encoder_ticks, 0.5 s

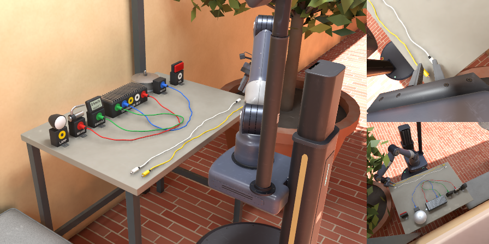R joints 66 45 69 22 86 -136, 326 -385 68, 21 45 -87, 91 -42 0, 26. Torso joints 396. Base. Camera -562 1315 886, 52 -72 -46, -81 -59 1
2796,2564,2834,2301,3030,499,26,396,0,0,2048

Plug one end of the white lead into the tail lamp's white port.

2749,2631,2722,2232,3124,356,26,396,0,0,2048
